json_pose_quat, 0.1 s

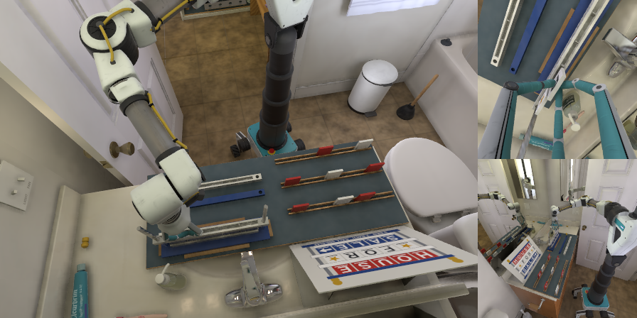R 504 -604 188, -2 0 -100, 96 -27 -2, 3, tips 0 -10 198, 4 6 197, -4 6 197. Base. Camera 737 -507 945, -45 16 -88, 42 90 -5
{"arm": {"position": [0.504, -0.604, 0.188], "rotation": [0.004, -0.798, -0.602, 0.007], "gripper": 0.003, "thumb": [0.000, -0.010, 0.198], "index": [0.004, 0.006, 0.197], "middle": [-0.004, 0.006, 0.197]}, "base": [0.000, 0.000, 0.000]}

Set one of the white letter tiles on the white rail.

{"arm": {"position": [0.502, -0.603, 0.186], "rotation": [0.011, -0.801, -0.599, 0.010], "gripper": 0.011, "thumb": [0.000, 0.008, 0.191], "index": [-0.012, -0.007, 0.188], "middle": [0.012, -0.007, 0.189]}}
